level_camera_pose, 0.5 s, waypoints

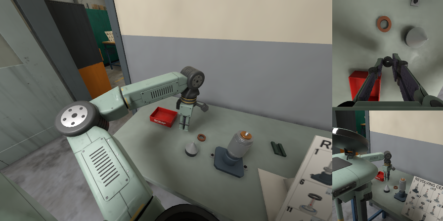R 94 403 390, 1 100 0, -34 0 -94, 24. Base. Camera 481, 0 62 78, 100 0 0
R523601347501600500466500406024 B500500500

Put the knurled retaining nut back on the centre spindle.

R533572339501600500503500400013
